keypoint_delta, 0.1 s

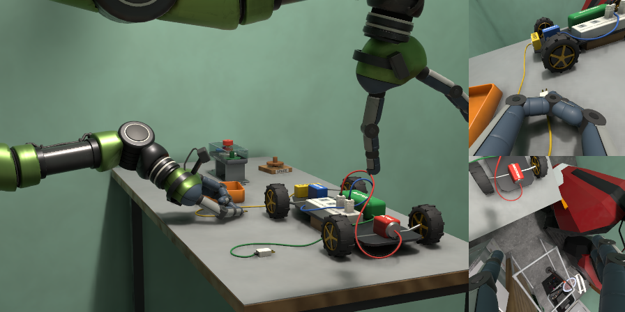R 251 142 865, 44 89 12, 89 -45 3, 126, tips 0 -75 146, 12 74 147, -12 74 147. L 3 343 1254, 85 45 26, 12 31 -94, 0, tips 0 9 144, 12 22 97, -12 -14 146. Camera 359, 0 19 98, 100 0 0

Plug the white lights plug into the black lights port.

R500500500 L500500500500501500500501500t500495500i500499500m500517493
